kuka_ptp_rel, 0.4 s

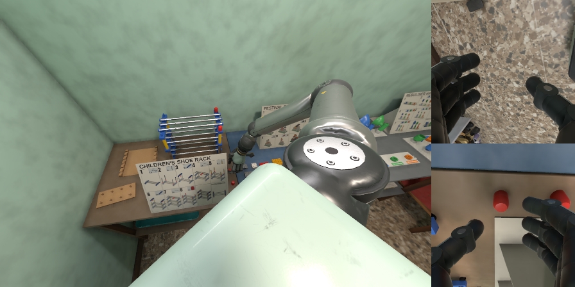R joints 70 77 -121 102 -29 -2 -46, 368 -407 847, 13 26 -96, -90 44 0, 41, tips 0 -31 145, 23 29 147, 0 28 147, -23 29 146. L joints -7 12 -123 26 -12 -21 -108, -193 315 524, -32 25 -91, 50 -77 -39, 50, tips 0 34 145, 23 -33 147, 0 -33 147, -23 -33 147. Torso joints 895. Base. Head -41 52. Camera 107 -52 1615, 47 -41 -78, -66 -75 0

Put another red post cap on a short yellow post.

R: PTP_REL {A1 -4.02, A2 -4.04, A3 -0.35, A4 -4.77, A5 4.36, A6 0.92, A7 0.14}
R: GRIP(36.8)
R: SET_thumb({thumb_x 0.0, thumb_y -0.4, thumb_z 0.8})
L: PTP_REL {A1 -0.05, A2 -0.06, A3 0.00, A4 -0.14, A5 0.04, A6 0.06, A7 -0.01}
L: GRIP(50.0)
